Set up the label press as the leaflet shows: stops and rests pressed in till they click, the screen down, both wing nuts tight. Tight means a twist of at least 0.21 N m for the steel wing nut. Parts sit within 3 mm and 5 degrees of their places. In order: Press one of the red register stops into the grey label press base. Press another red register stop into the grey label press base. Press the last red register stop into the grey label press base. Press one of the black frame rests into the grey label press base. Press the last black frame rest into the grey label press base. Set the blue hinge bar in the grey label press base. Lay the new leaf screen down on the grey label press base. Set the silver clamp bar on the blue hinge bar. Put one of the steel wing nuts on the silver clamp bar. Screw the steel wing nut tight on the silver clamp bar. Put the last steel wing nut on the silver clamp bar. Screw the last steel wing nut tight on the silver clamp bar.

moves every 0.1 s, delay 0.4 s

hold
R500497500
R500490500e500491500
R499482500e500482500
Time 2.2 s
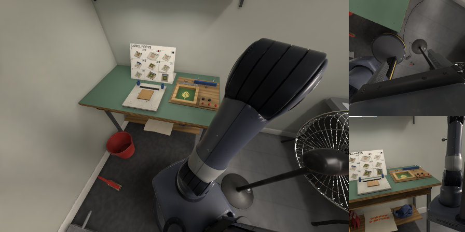C552 R594609346500600500590500544110e536527289

R500477500e500478500
R500478500e500479500
R500481500e500479500
R499487500e500484500
hold
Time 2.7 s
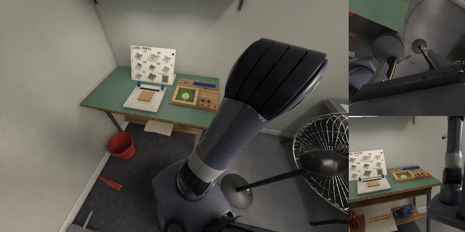C552 R595607346500600500590500543110e536525289

hold
hold
hold
hold
B503500500
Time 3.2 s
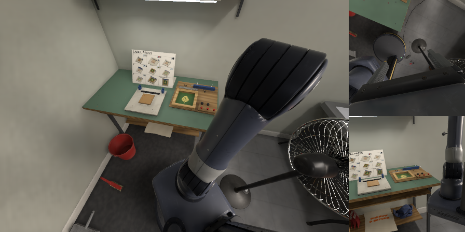C552 R594610348500600500590500544110e537527291

B512498500
B525496500
B539494500
R499501502 B550493500
B556492499
B558491499
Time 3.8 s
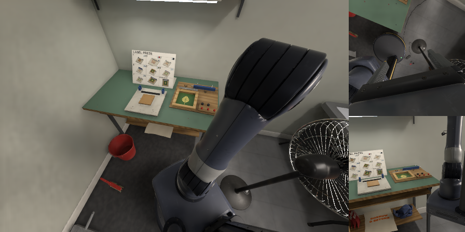C552 R592607349500600500590500543110e533525293

B558491500
B553492500
R500499499 B545493500
B533495500
B519498500
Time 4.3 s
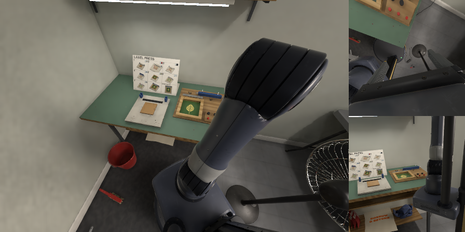C552 R593607350500600500590500543110e534525294

hold
hold
hold
hold
R495509503500504500500
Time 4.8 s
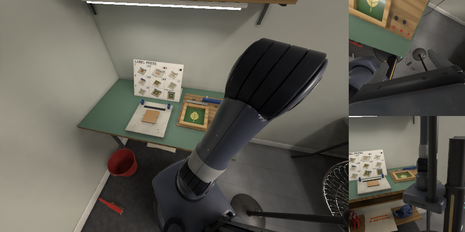C551 R597612344500600499590500543110e538529288

R490520505500509500497
R484532509500514500500
R480541512500518500489
R477546514500521500500
R477548515500522500465
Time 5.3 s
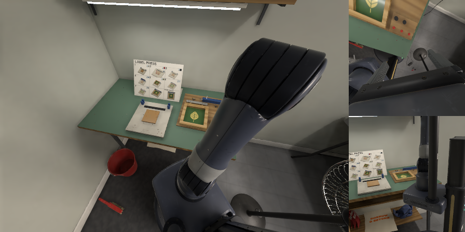C552 R591617349500600499593500537107e534530292

R476548514501522500500
R476548514501521500460
R478549513501518500460
R480550512501514501462
R484545509500508501500
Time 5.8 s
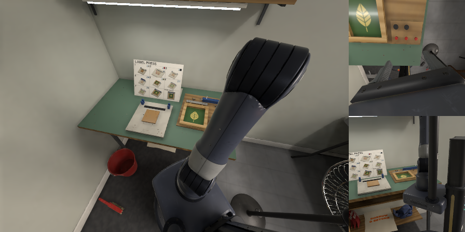C552 R579642356500600499600500500079e538533302

R487538507
R491526505
R493515503
R496507502
R498503501
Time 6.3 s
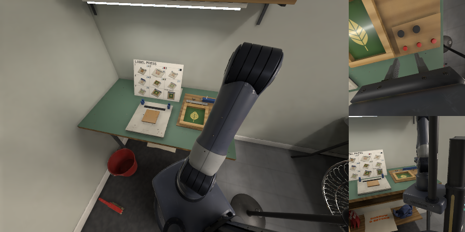C552 R569667362500600499598500478034e543541318

hold
hold
hold
hold
hold
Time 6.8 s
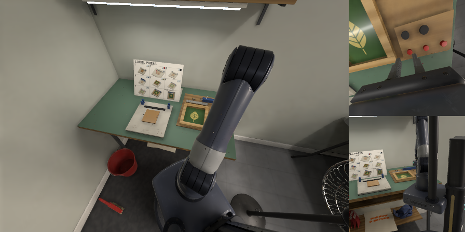C552 R567671363499600500598500479032e544543321

R500499499
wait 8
R502505500
R505511500
R506515500
R506515500501500499500
R504514500
R501510500
R500505500
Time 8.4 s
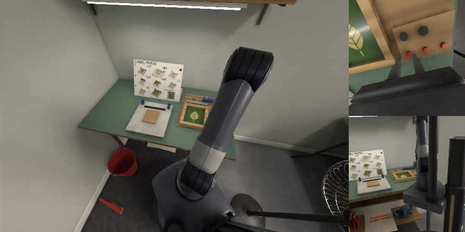C552 R569675363499600500598501479032e546545324

hold
R500500499
R499500499500500500468
hold
hold
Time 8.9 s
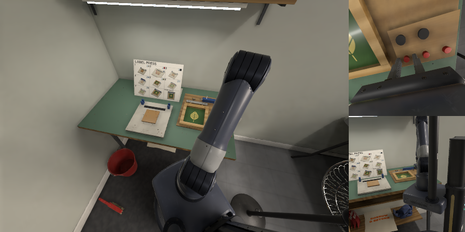C552 R570680364500600500598500479032e548548327

hold
hold
hold
hold
hold
R500492500
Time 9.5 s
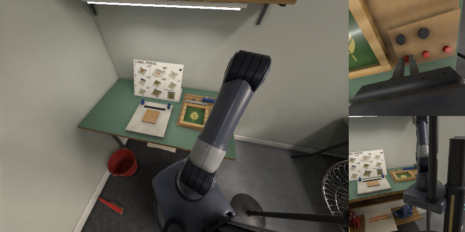C552 R570680363500600500598500479015e548548327

R499484500
R495477500
R488474500
R474477501
R461484502
R451492504
R446497504500500501500
R445500504
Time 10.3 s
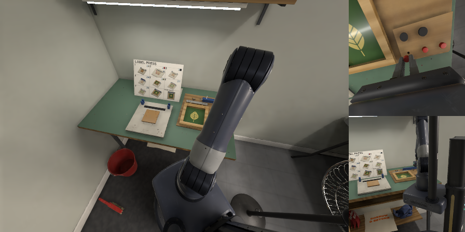C552 R566670364500600501598500479015e541541320

R444500504
R444500503
R445500503
R444500504
R444500504
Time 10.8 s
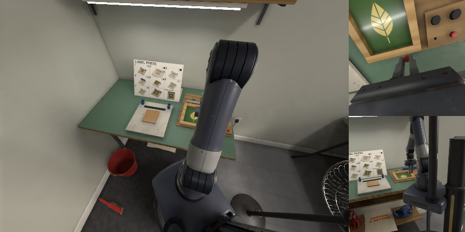C551 R543666364501600500598499478015e531538317

R444500504
R445500505
R445500504
R445500504
R445500504
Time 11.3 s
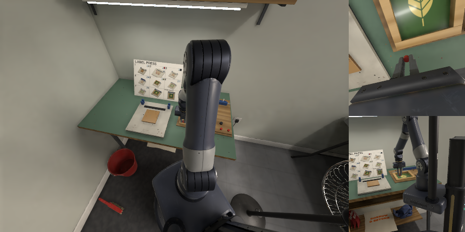C551 R513666366501600500598499478015e516538318

R445500505
R445499505
R445500504
R447501504
R450503504
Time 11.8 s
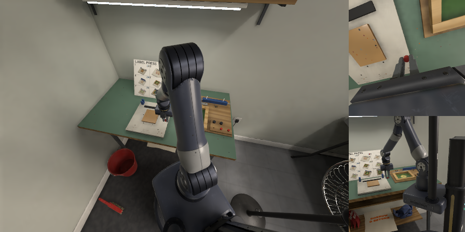C551 R483666369501600501598499478015e502542320

R459510503
R470517502
R482517501
R492512500
R497506500
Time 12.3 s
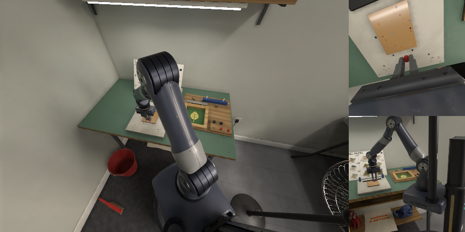C551 R454667372501600501598500478015e487550323

R499503500
hold
hold
hold
hold
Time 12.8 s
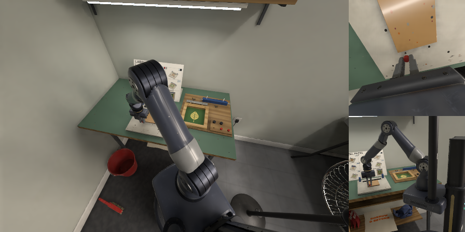C551 R447674372500600501598500478015e483555325

hold
R502499500
hold
R502499500
hold
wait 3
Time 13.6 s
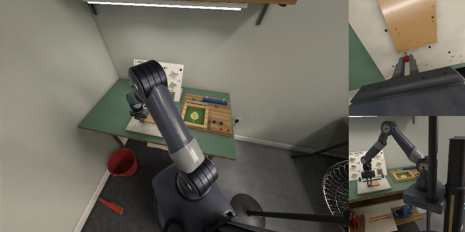C551 R447675372500600501598500478015e483555326

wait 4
R501501501
R500503502
R500504502
R500504501
R501505501
R501505501
R501505500
R501505500500500500500
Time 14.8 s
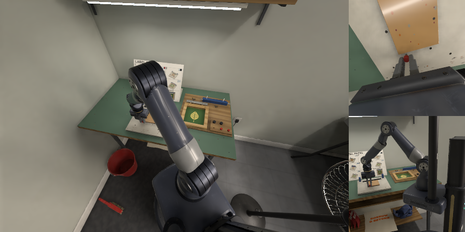C551 R447676373500600501598500478015e482556327

R501506500
R501508500
R501508500
hold
hold
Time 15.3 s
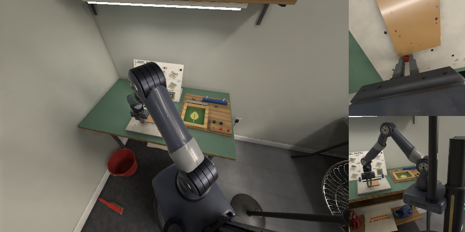C551 R447678374500600500598500478015e482557328

R501503499
R501502499500500500514
R501502499500500500511
hold
hold
R502499499
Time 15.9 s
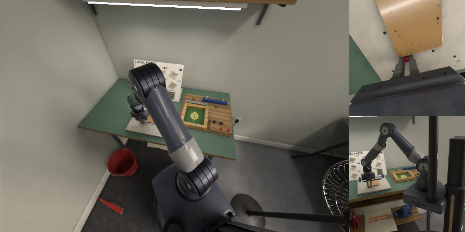C551 R447680374500600501598500478014e481558328

R502492499
R503484500
R506475499
R512470498
R525475497
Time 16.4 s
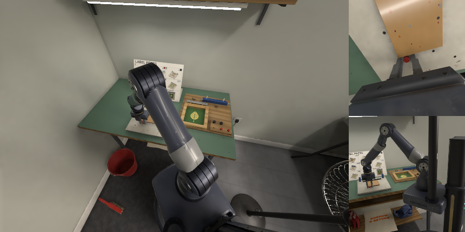C551 R447679374500600500598500478025e482557328

R538484496
R548491495
R553497495
R555499495
R555500494
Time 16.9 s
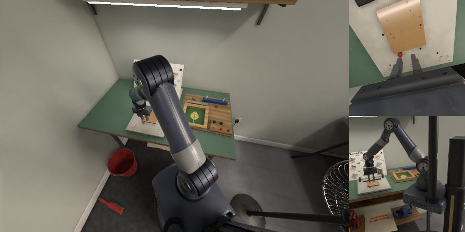C551 R457667372500600501598500478025e491548322

R554500494
R555500494
R556499495
R555499495
R554500494
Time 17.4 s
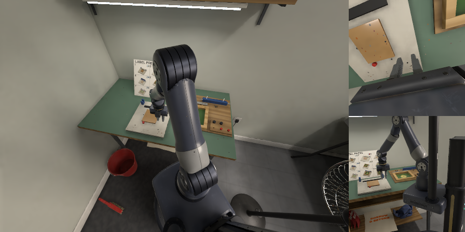C551 R486666369500600500598500478025e505541320

R555500494500500499505
R555500495
R555499495
R555499495
R555500494
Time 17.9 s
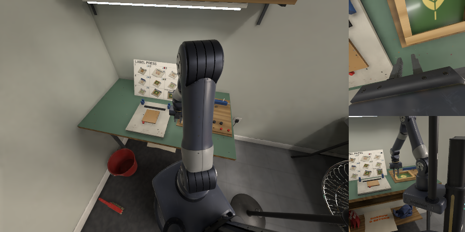C551 R516666366500600500598501478028e520538317

R555500494
R555500495500501499500
R555500495500501499504
R556500495
R555500495
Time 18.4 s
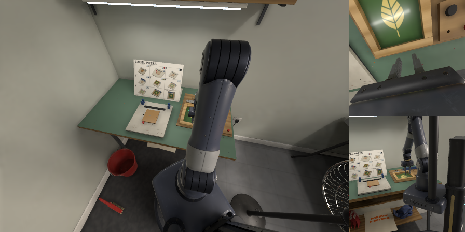C551 R545666362499600500598501478030e533537315

R554500496
R546505497
R536511497
R523512498500500499503
R512509499
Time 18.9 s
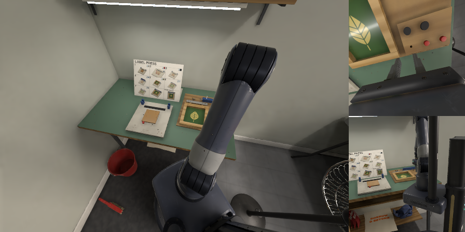C552 R570667361499600500598501478034e544541317

R505505500500500499497
R502503500
hold
hold
hold
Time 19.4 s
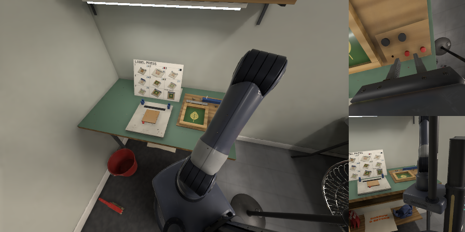C552 R582672360500600500598500478032e551545320

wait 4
R499500500
R498500499
hold
R500500500
R500500500
R500501500
R499508499
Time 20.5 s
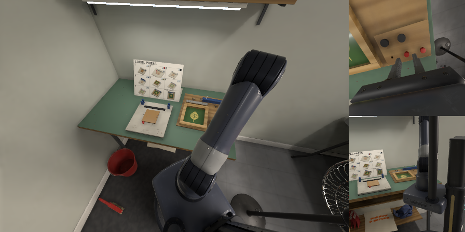C552 R582672360500600500598500478032e551545320

R499516499
R499517499
R500514499
R500508500
hold
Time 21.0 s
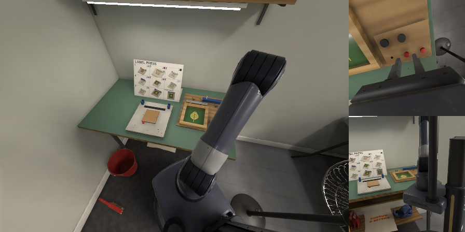C552 R581675360500600500598500478032e553547322

hold
R500499500500500500468
hold
hold
hold
